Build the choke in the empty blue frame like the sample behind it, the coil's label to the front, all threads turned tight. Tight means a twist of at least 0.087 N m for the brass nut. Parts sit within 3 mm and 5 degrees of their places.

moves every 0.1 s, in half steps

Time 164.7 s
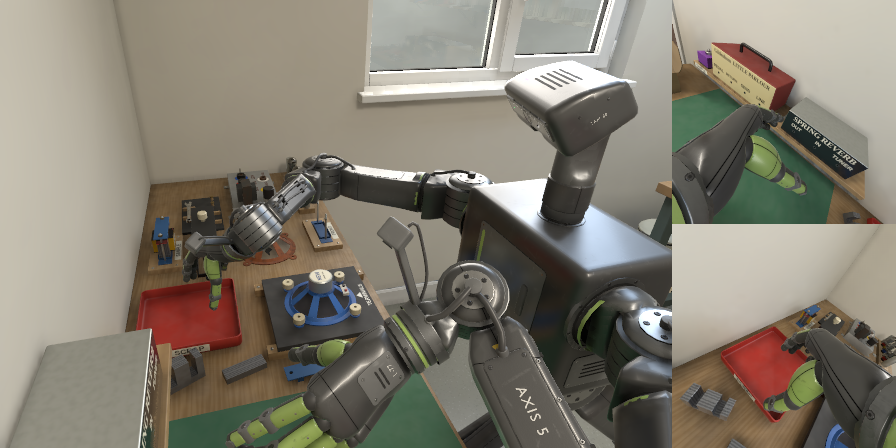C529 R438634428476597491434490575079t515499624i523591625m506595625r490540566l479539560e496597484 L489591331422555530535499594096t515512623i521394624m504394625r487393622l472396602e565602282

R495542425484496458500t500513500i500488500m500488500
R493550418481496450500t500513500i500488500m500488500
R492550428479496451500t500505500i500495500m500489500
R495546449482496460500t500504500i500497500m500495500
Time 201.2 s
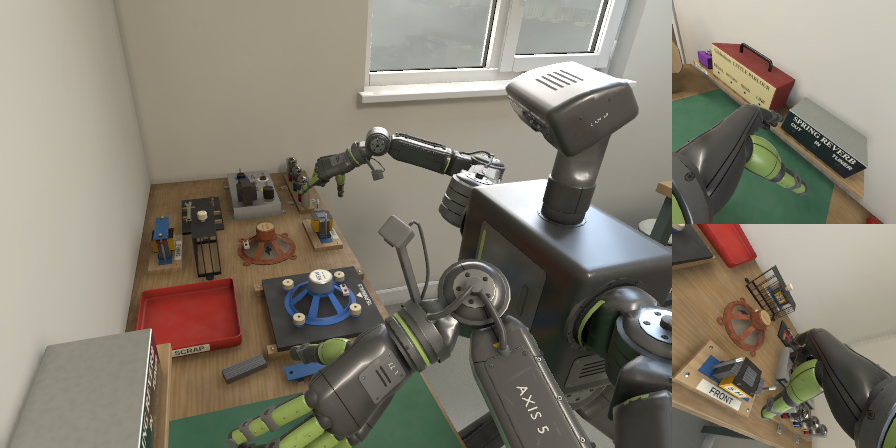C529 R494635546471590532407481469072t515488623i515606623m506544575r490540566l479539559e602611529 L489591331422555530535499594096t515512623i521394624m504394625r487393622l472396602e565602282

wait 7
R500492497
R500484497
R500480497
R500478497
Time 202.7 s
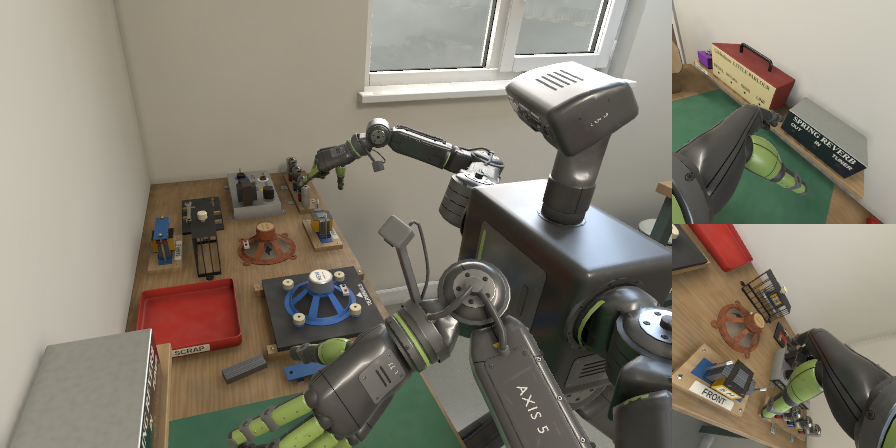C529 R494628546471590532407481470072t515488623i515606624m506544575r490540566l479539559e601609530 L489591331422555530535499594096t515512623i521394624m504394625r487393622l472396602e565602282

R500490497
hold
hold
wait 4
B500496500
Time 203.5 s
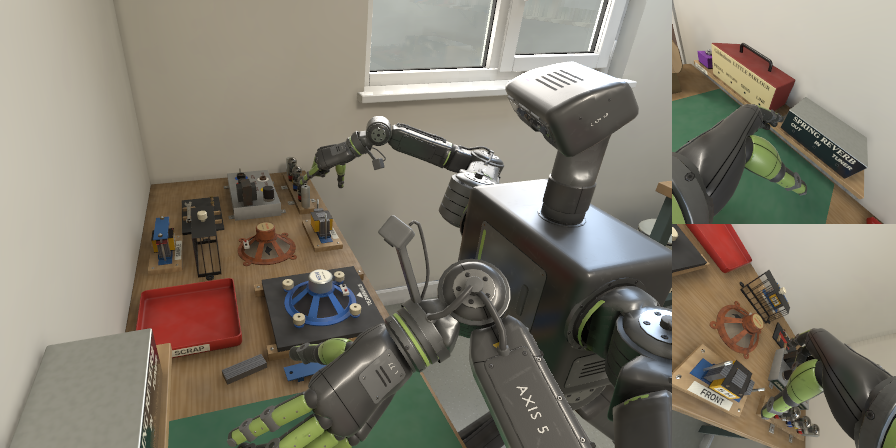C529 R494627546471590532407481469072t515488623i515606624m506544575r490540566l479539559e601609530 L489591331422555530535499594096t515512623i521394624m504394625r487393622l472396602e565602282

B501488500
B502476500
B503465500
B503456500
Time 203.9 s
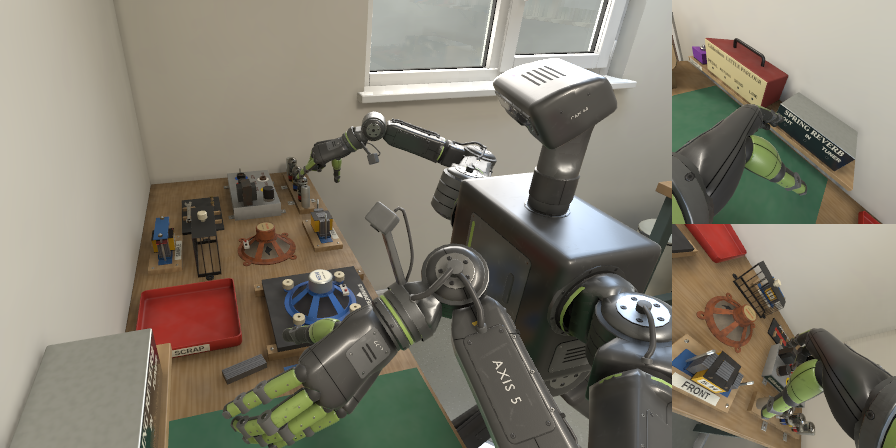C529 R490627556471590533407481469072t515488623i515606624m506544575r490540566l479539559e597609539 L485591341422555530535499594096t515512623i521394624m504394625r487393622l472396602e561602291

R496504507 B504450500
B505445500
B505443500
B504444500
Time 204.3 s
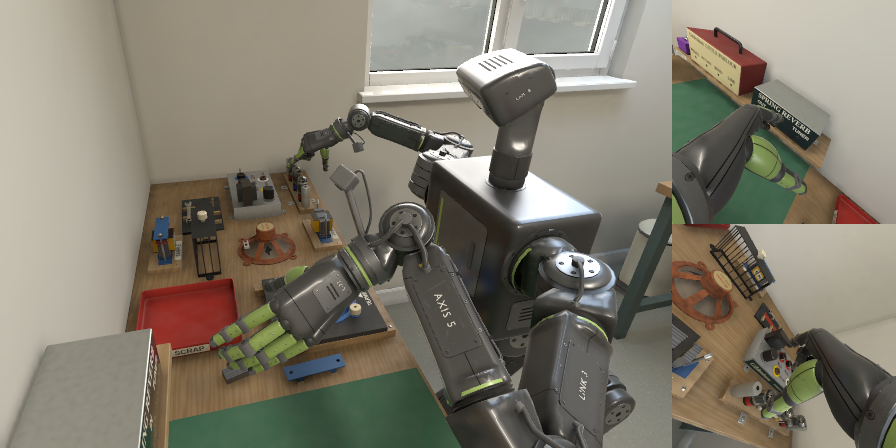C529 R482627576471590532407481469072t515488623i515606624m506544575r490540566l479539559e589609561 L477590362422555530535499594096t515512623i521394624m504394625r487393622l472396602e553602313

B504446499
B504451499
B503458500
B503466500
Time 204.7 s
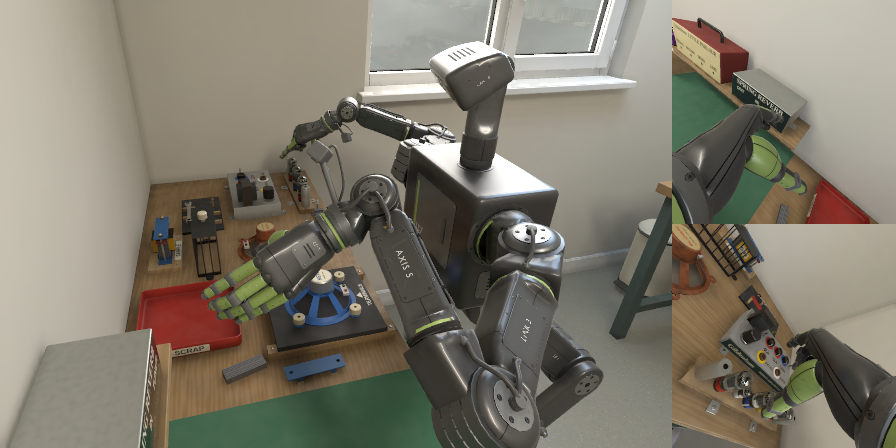C529 R474627599471590532407481470072t515488623i515606624m506544575r490540566l479539559e582609581 L469591385422555530535500594096t515512623i521394624m504394625r487393622l472396602e546602333

B502477500
B501488500
hold
hold
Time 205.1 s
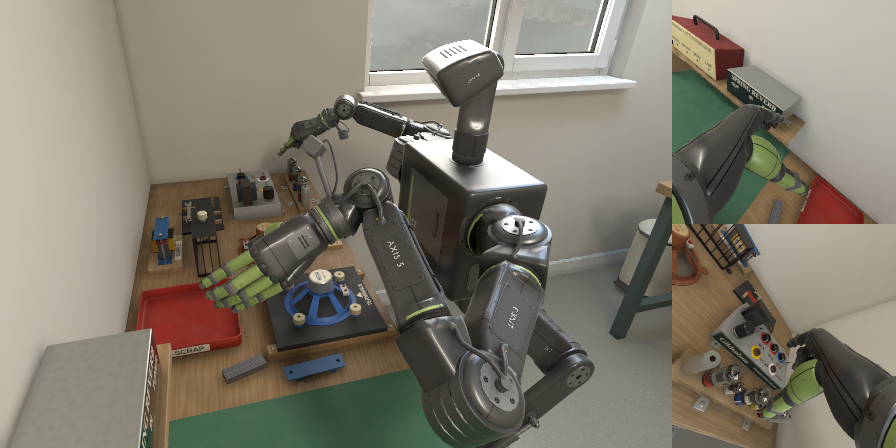C529 R473627603471590533407481470072t515488623i515606624m506544575r490540566l479539559e579609587 L467591388422555530535499594096t515512623i521394624m504394625r487393622l472396602e544602339

hold
hold
hold
hold
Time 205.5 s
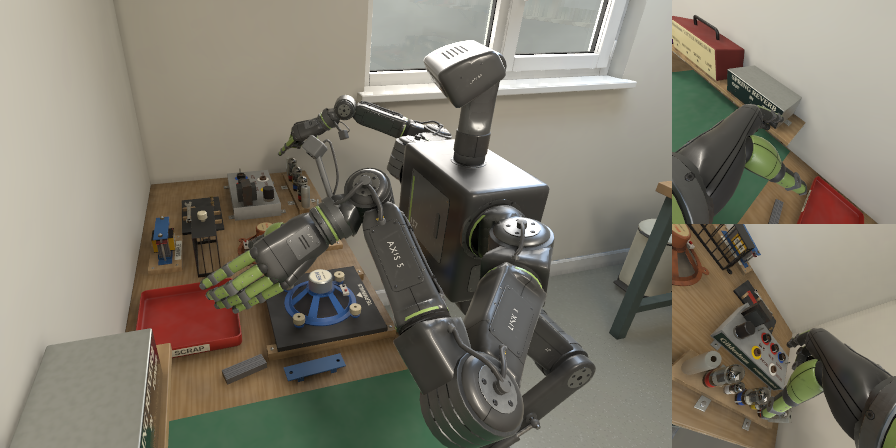C529 R473627603471590532407481470072t515488623i515606624m506544575r490540566l479539559e579609587 L467590388422555530535499593096t515512623i521394624m504394625r487393622l472396602e543602339

hold
hold
hold
hold
hold
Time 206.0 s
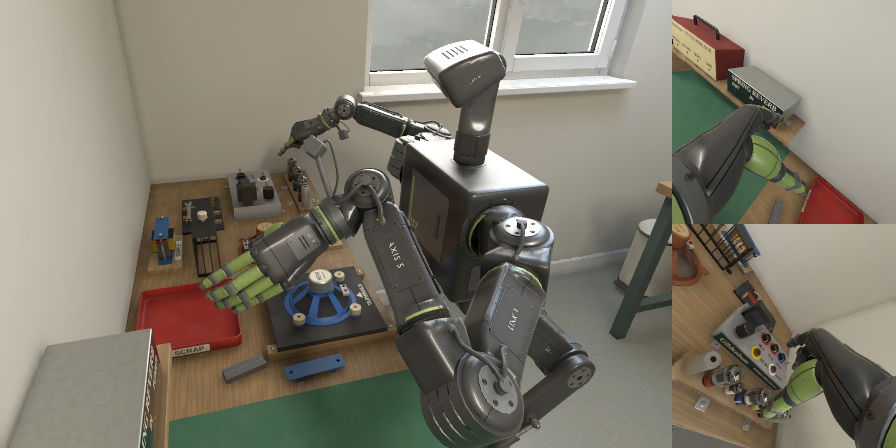C529 R473627603471590532407481470072t515488623i515606624m506544575r490540566l479539559e579609587 L467591388422555530535499594096t515512623i521394624m504394625r487393622l472396602e543602339

hold
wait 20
R488502492t500502501i500496502
R474502487499500499500t500512502i500482499
R449498478496500499500t500511501i500484499
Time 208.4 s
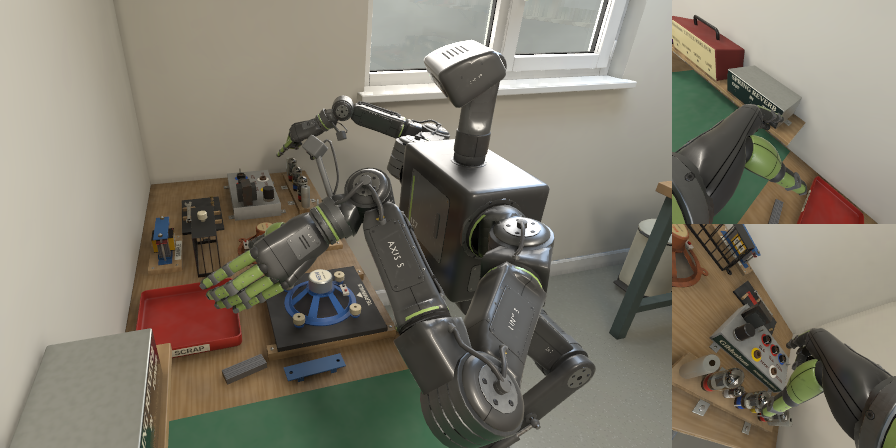C529 R470628602471590532407481470065t515491624i515599626m506544575r490540566l479539559e577608588 L467590388422555530535499594096t515512623i521394624m504394625r487393622l472396602e543602339

R428490470493502499500t500512500i500489497
R409478461493500505500t500509495i501489485e418486522
R402466457493500510500t500511489i501488484e413488518
R400458455495500514500t501512483i501490487e417482514
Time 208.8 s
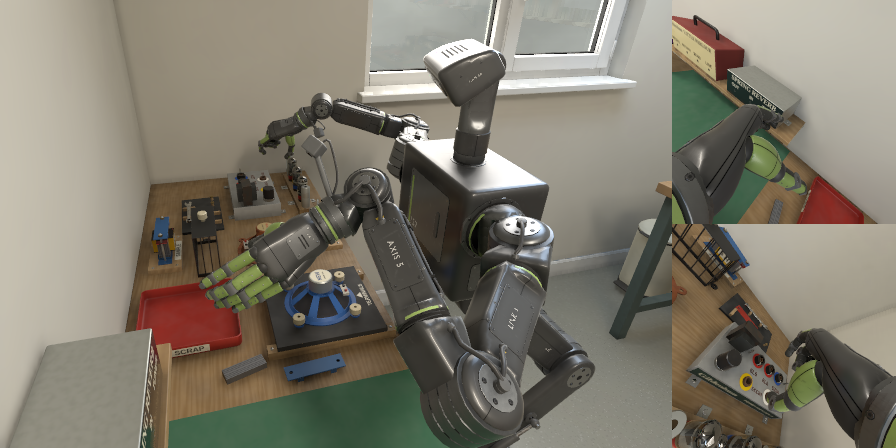C529 R451624594469591527407477471039t515507620i516578612m506544575r490540566l479539559e561604593 L467591388422555530535499594096t515512623i521394624m504394625r487393622l472396602e543602339

R400458455497500516500t501510486i501492496e420484508
R400462455494500513500t501511492e409484502
R397472455492502506500t499504500i501495499m500500499r500500499
R395496458487502491500t500503500i500499500r499500500
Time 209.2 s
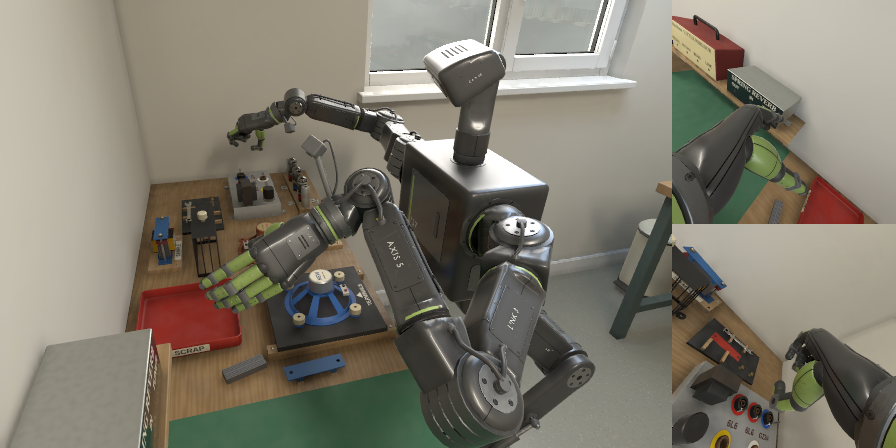C529 R429616584462590522409468473022t517520607i517570607m506544575r490540566l479539559e540600593 L467591388422555530535499594096t515512623i521394624m504394625r487393622l472396602e543602339

R396522460482502475500t500503499
R412556466480504466500t500501498i500499500
R434582475480504463500t500508497i501492497m500500498r500501498l500500499
R457600485481502467500t500501500i500501500m500500501r501500500l500500501
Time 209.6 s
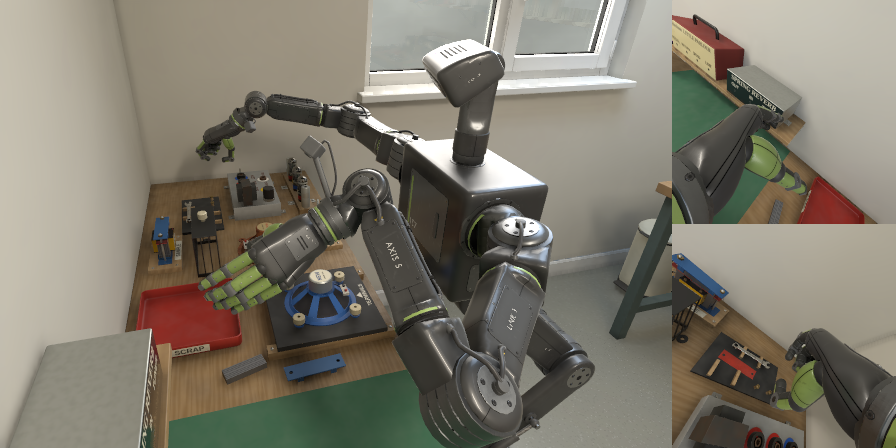C529 R410628577485598509403487479018t516523606i517568607m506544573r490540565l479539559e515594586 L467591388422555530535499594096t515512623i521394624m504394625r487393622l472396602e543602339

R473608491486502474500m500500501l500500501
R486602498491502483500r500500501
R496586499494500492500
R500558500497500497500
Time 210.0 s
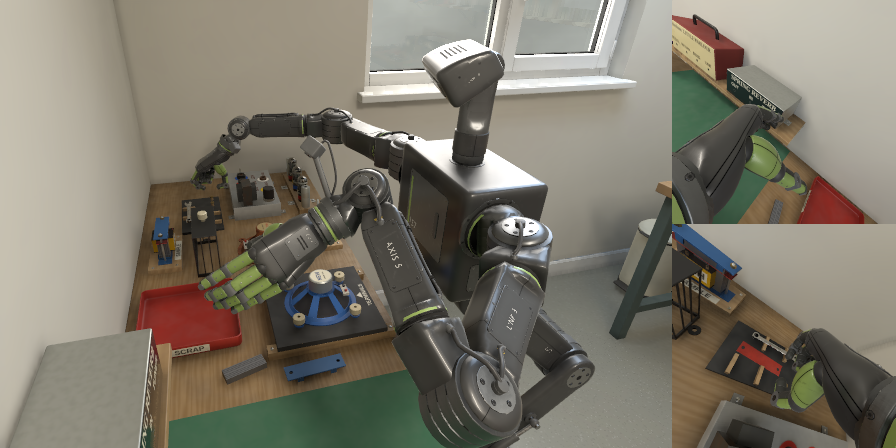C529 R406651575500600500402500480019t516523606i517571607m506544574r490540566l479539560e504597580 L467591388422555530535499594096t515512623i521394624m504394625r487393622l472396602e543602339

R501534499
hold
R503502500
hold
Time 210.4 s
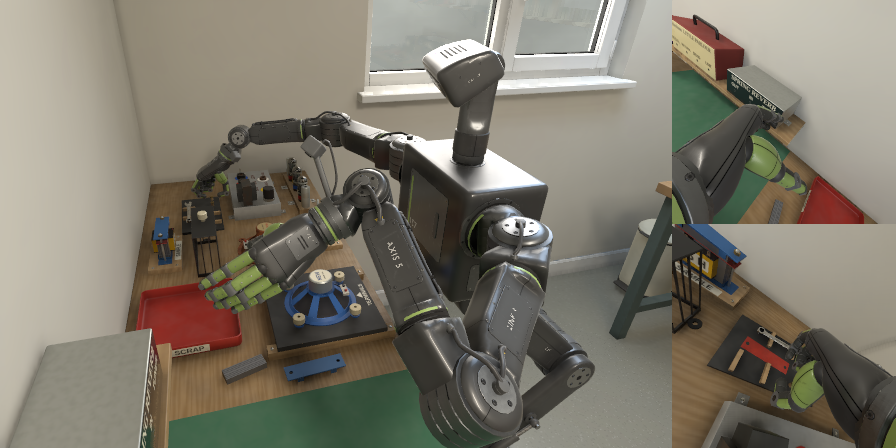C529 R406655575500600500402500480019t516523606i517571607m506544574r490540566l479539560e504599579 L467591388422555530535499593096t515512623i521394624m504394625r487393622l472396602e543602339

hold
hold
hold
R504494498
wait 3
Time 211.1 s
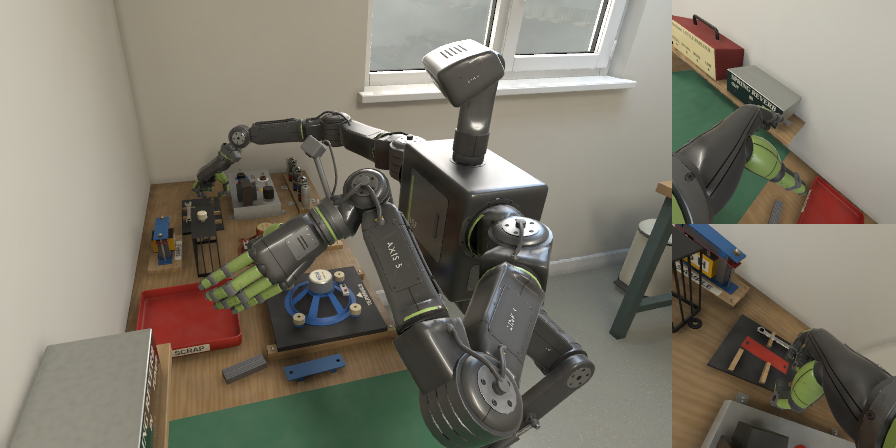C529 R406655575500600500402500480019t516523606i517571607m506544574r490540566l478539560e504599580 L467591388422555530535499594096t515512623i521394624m504394625r487393622l472396602e543602339

R496508502
R486520504
R476538505501500499500
R469548507
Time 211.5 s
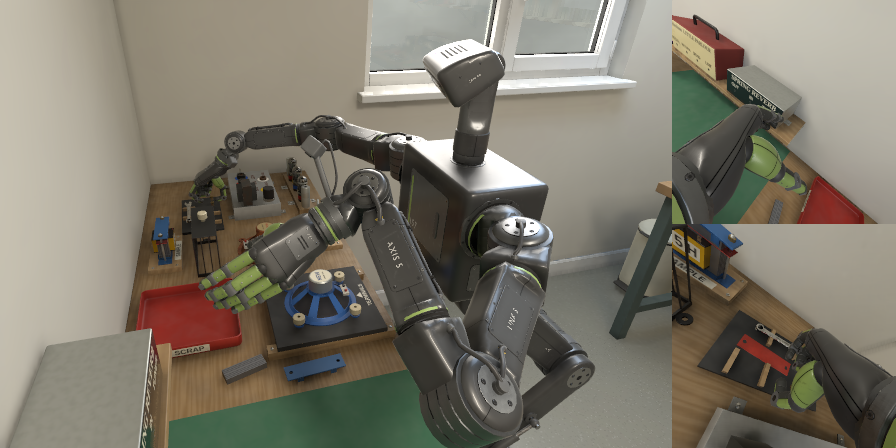C529 R402662576501600500402501480019t516523606i517571607m506544574r490540566l478539560e500601576 L467591388422555530535499594096t515512623i521394624m504394625r487393622l472396602e543602339

R476548505
R485536502e473516473
R487518499
R486502495
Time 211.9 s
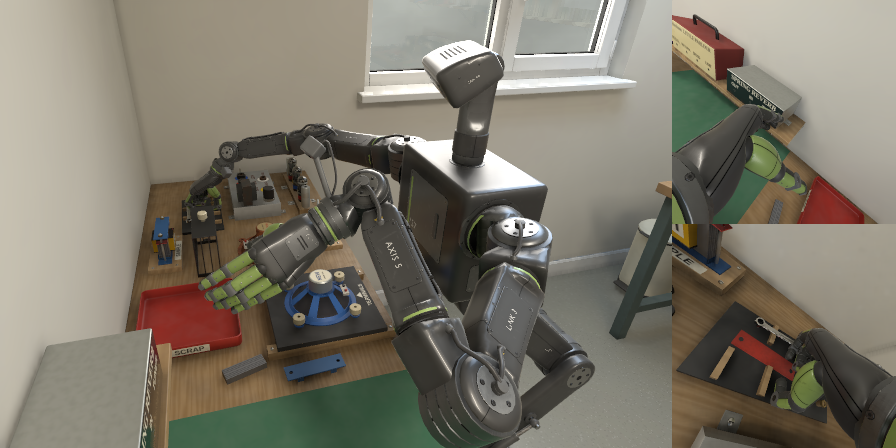C529 R397669577500600500402500480019t516523606i517571607m506544574r490540566l478539560e493605570 L467591388422555530535499594096t515512623i521394624m504394625r487393622l472396602e543602339

R491502495
R498506496
R501504499
hold
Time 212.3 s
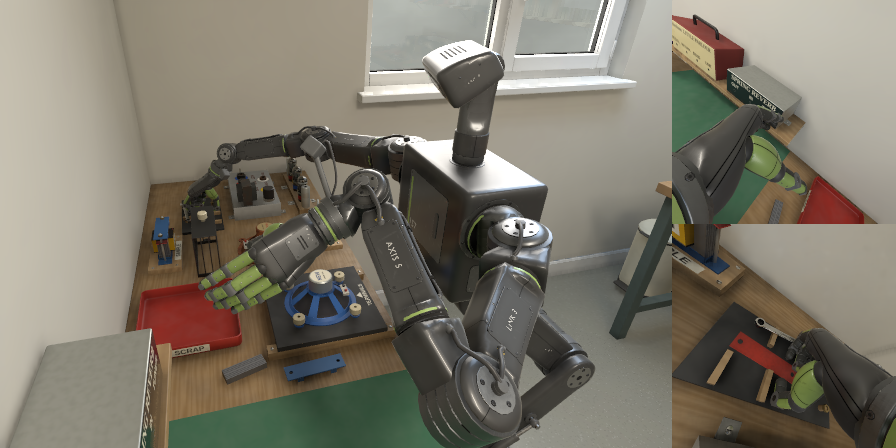C529 R396670577500600500402500480019t516523606i517571607m506544574r490540566l478539560e491606567 L467591388422555530535499593096t515512623i521394624m504394625r487393622l472396602e543602339

hold
Rt501505500i500496501
hold
Ri501495501
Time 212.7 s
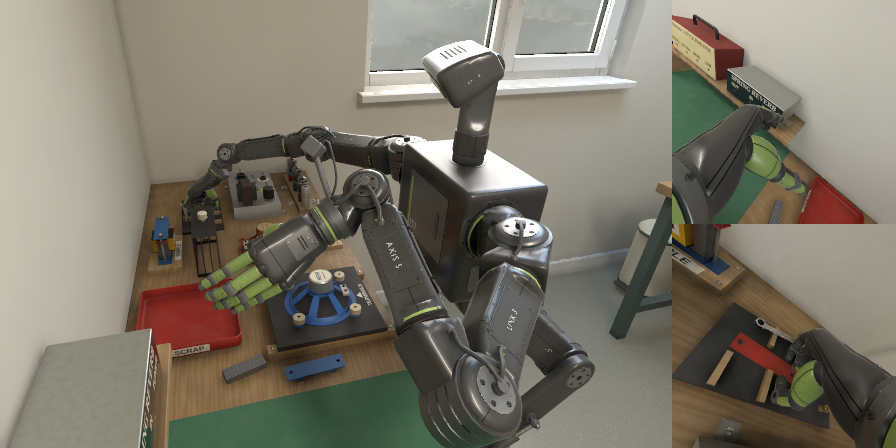C529 R396670576500600500402500480013t517527606i517568608m506544574r490540566l478539560e491606567 L467591388422555530535499594096t515512623i521394624m504394625r487393622l472396602e543602339

Ri500495500
Rt500501500i500498500
Rt500499499i500498499m500500499l500500499
Rt500501498i501497498m500500497r500500497l500500497
Rl501500497
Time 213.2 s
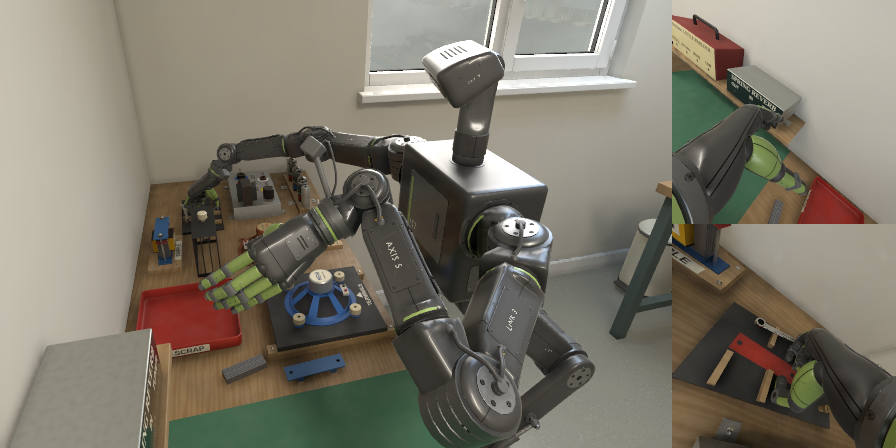C529 R396670576500600500402500480013t517527606i518566607m506544572r490540564l478539558e491606567 L467591388422555530535499594096t515512623i521394624m504394625r487393622l472396602e543602339

Rt500504499i500496499m500500497r500500497
R504498498m500500497r500500497l501501498
Rm500500497l500500498
Rt500503499i501495499m500500497r500500497l500500498
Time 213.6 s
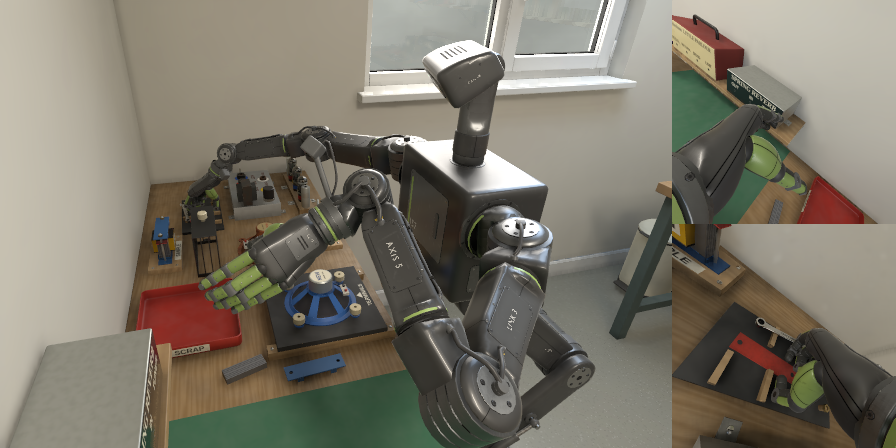C529 R396670576500600500402500480013t517527606i517566607m506544569r490540561l479540555e491606568 L467591388422555530535499593096t515512623i521394624m504394625r487393622l472396602e543602339

Rm500500497r500500497l500500498
Rt500504498m500500497r500501498l500501498
R503494500t500507497i501492497m500500497r500501498l500501498
R503486500t500508497i501491497l500501498
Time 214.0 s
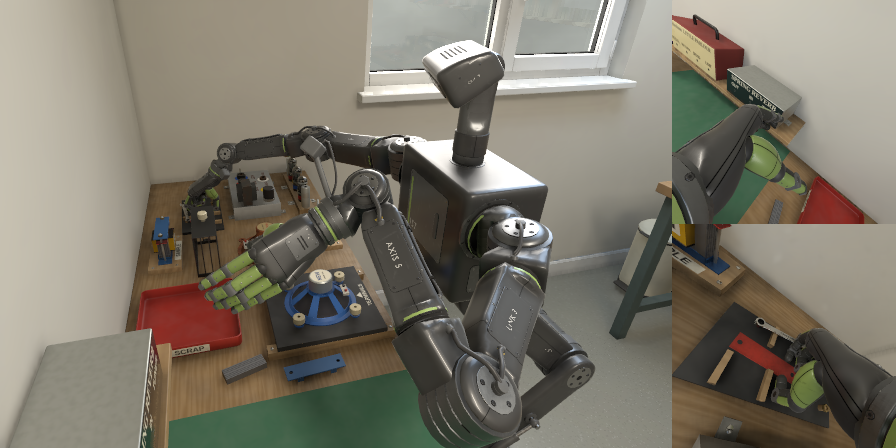C529 R396670577500600500402500480013t517527606i518566608m506544565r490541559l478541553e491606568 L467591388422555530535499594096t515512623i521394624m504394625r487393622l472396602e543602339

R501470499i502490496m500501498r500501498
R503452497500500503500i502490496l500501498
R506426497503500511500r500501499
R507408498508500521500
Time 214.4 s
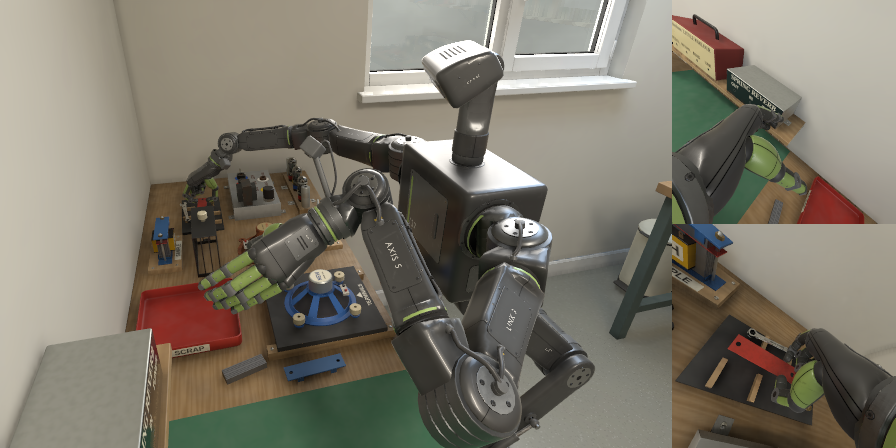C529 R396658576495600502402495480013t517527607i518566608m506545564r490542557l478542551e495601572 L467591388422555530535499593096t515512623i521394624m504394625r487393622l472396602e543602339

R507398498513500531500m500500499r499501499
R508398497515500538500
R508400494516500542500
R510408492515500540500
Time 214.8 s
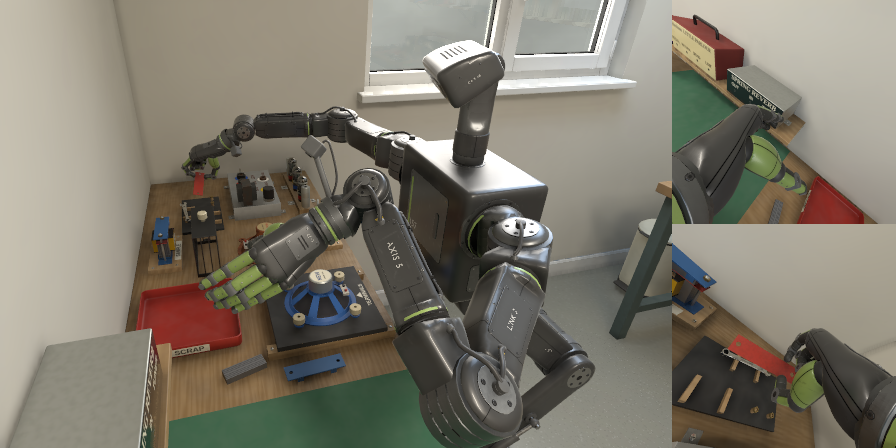C529 R397636577467593514407471478013t517527607i518566608m506545563r490542556l478542551e509596582 L467591388422555530535499593096t515512623i521394624m504394625r487393622l472396602e543602339

R507428493511498529500
R503454497508500518500
R501478499503500508500
hold
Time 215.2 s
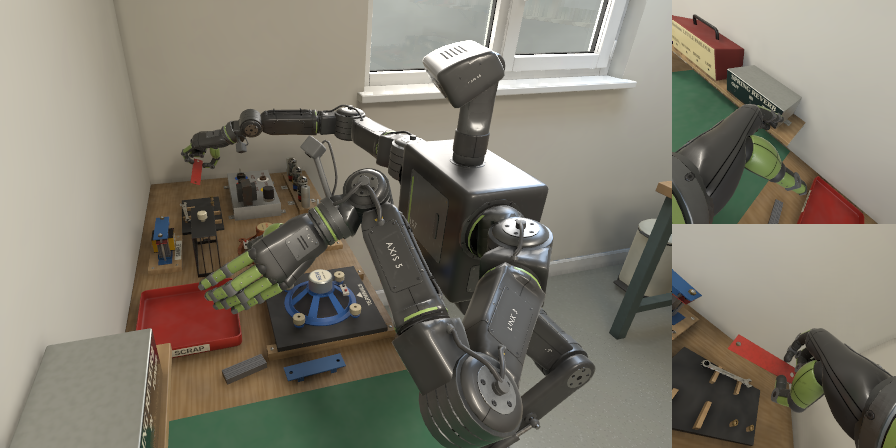C529 R397628576456588518411461477013t517527607i518566608m506545563r490542556l478542551e514596585 L467591388422555530535499593096t515512623i521394624m504394625r487393622l472396602e543602339

hold
hold
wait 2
B497505500
B490514500
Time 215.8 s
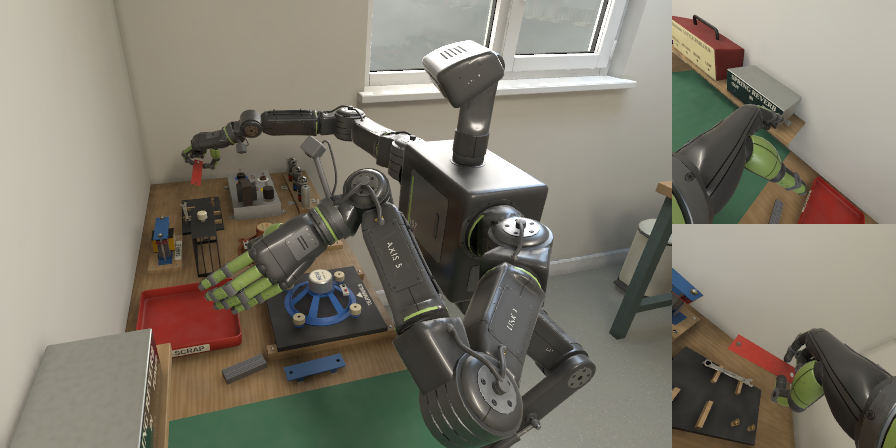C529 R397629576457589517411461476013t517527607i518566608m506545563r490542556l478542551e515596585 L467591388422556530535499593096t515512623i521394624m504394625r487393622l472396602e544602339

B483525500
B477534500
B472542500
B468547500
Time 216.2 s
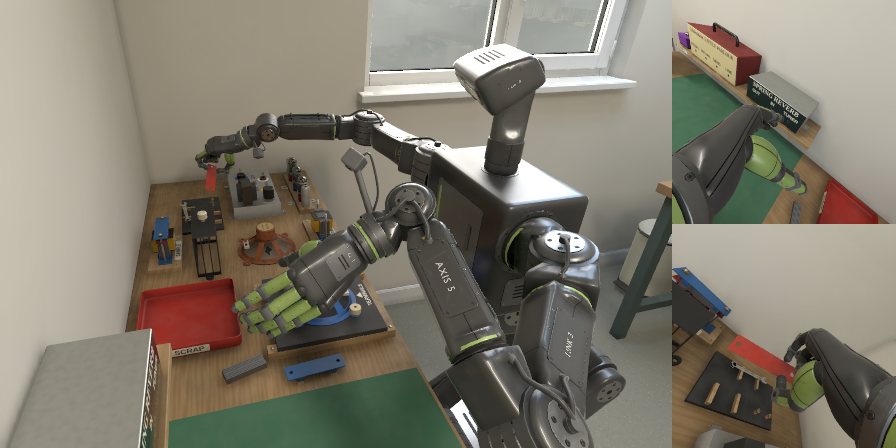C529 R413628563456588518411461476013t517527607i518566608m506545563r490542556l478542551e528596575 L483591375422555530535499594096t515512623i521394624m504394625r487393622l472396602e557602328

B466551501
B464553501
B464553500
B466551500
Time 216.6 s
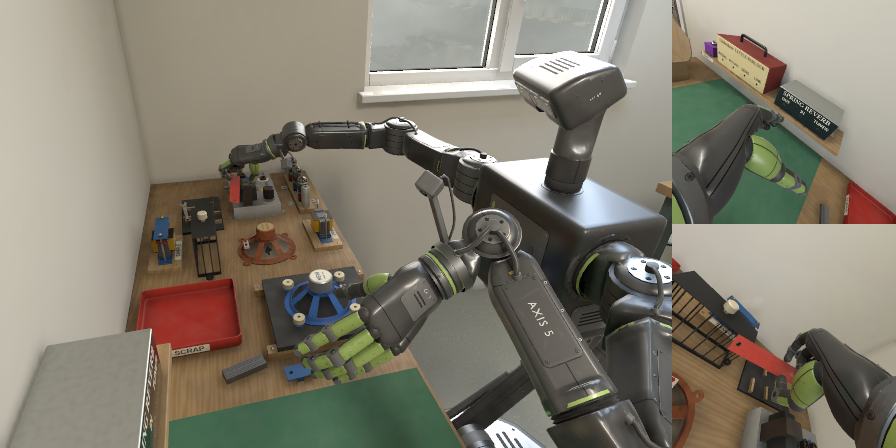C529 R434628545456588518411461476013t517527607i518566608m506545563r490542556l478542551e549596557 L504591357422555530535499594096t515512623i521394624m504394625r487393622l472396602e578602310

B469547500
B472541500
B477533500
B483525501
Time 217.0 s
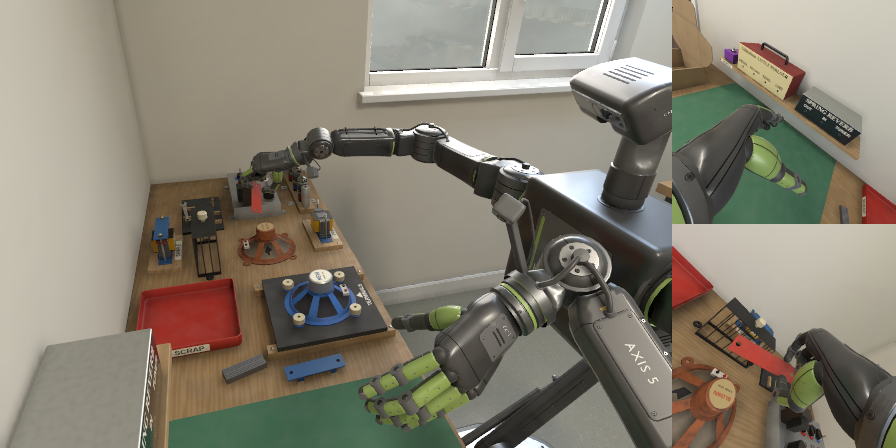C529 R450627531456588518411461476013t517527607i518566608m506545563r490542556l478542551e565596542 L521591343422555530535499594096t515512623i521394624m504394625r487393622l472396602e595602296

B490515500
hold
hold
hold
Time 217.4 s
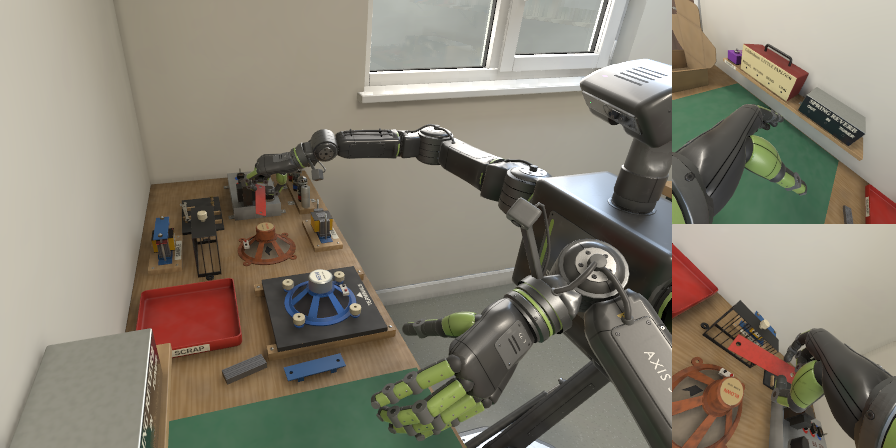C529 R452628530456588518411461476013t517527607i518566608m506545563r490542556l478542551e569596539 L522591342422555530535499594096t515512623i521394624m504394625r487393622l472396602e598602293

R500498500
hold
hold
hold
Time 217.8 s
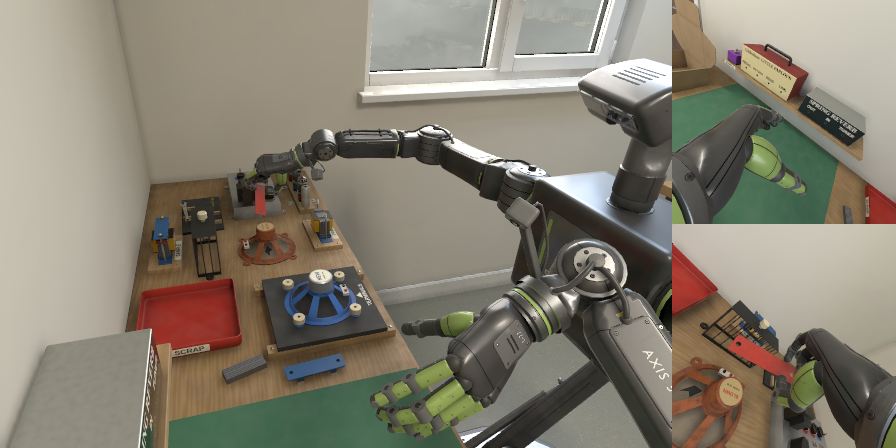C529 R452628530456588518411461476013t517527607i518566608m506545563r490542556l478542551e569596540 L522591342422555530535499594096t515512623i521394624m504394625r487393622l472396602e598602293

hold
R503498500t501509497r500501500
R512500505500500497500
R525504514497500492500
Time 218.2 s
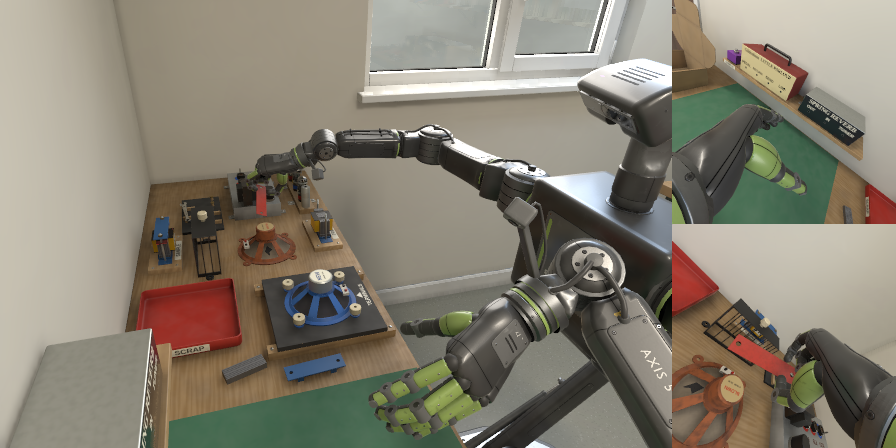C529 R453629531458589517410462476013t518527607i518565608m506545563r490543556l478542551e570596540 L522591342422555530535499594096t515512623i521394624m504394625r487393622l472396602e598602293

R547510529495498485500
R564516542495498479500 L504498498
R582522553501498482500
R592528559502496486500
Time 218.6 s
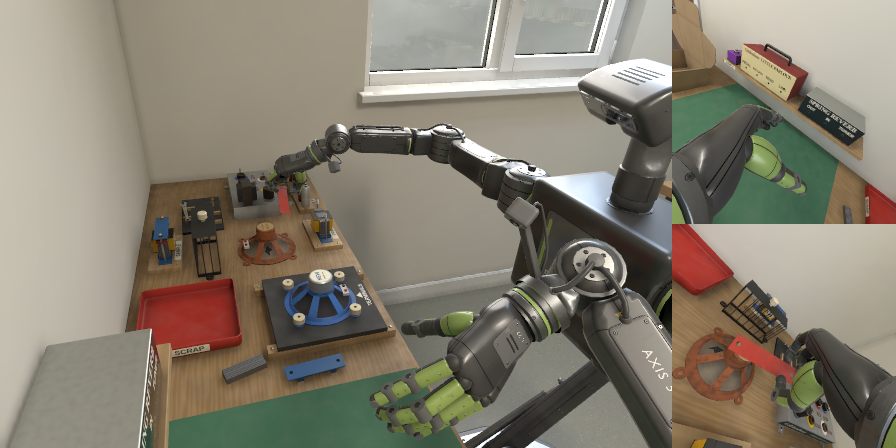C529 R468634541470594515407474476013t518527607i518565608m506545563r490543556l478542551e578596544 L522591342422555530535499594096t515512623i521394624m504394625r487393622l472396602e598602293

R594530561496496483500
R589532559487494475500
R565532548479494467500
R538528532474496463500
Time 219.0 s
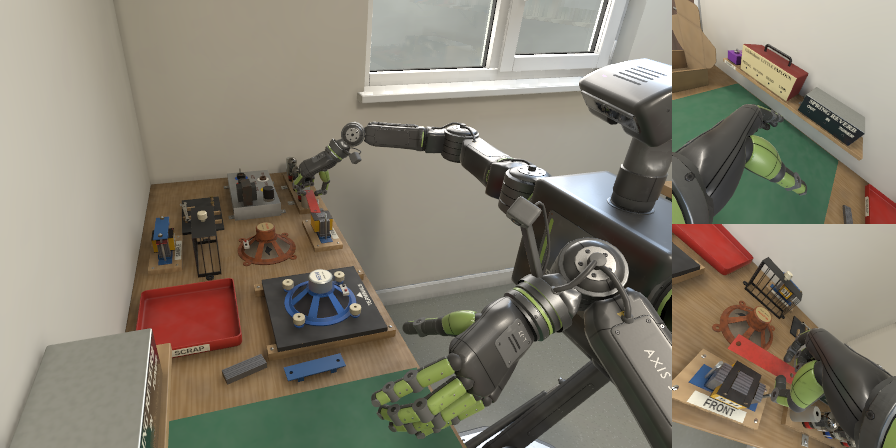C529 R486641553489599503404490474013t518527607i518565608m506545563r490543556l478542551e588597546 L522590342422555530535499594096t515512623i521394624m504394625r487393622l472396602e598602293

R516522515480498471500
R507516504486498482500
R504506501
R503500500500500497500
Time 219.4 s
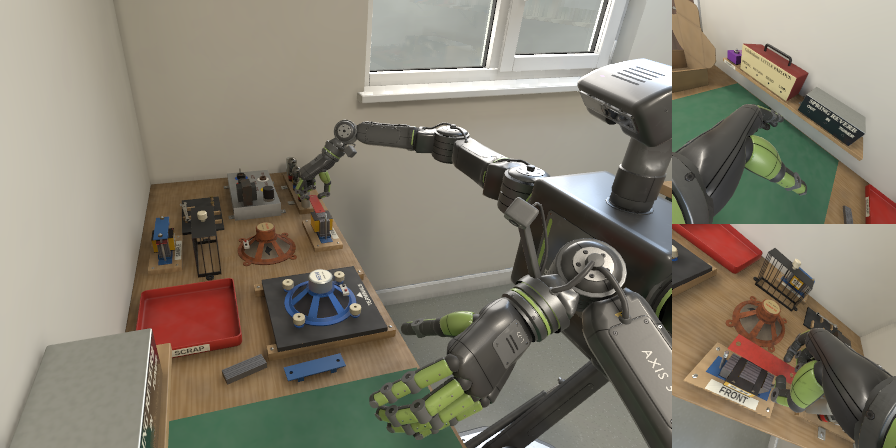C529 R487645554501600495404499473013t518527607i518565608m506545563r490543556l478542551e582597545 L522591342422555530535499594096t515512623i521394624m504394625r487393622l472396602e598602293

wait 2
R501496499500500500500
hold
R506496497
R514498496504500501500
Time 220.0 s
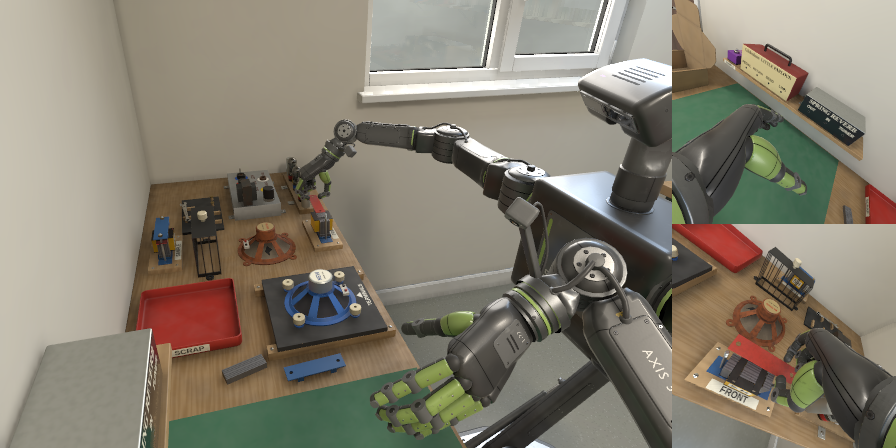C529 R488645554501600495404500473013t518527607i518565608m506545563r490543556l478542551e582597545 L522591342422555530535499594096t515512623i521394624m504394625r487393622l472396602e598602293

R520500496
R520504496504498501500
R514506496
R507506498
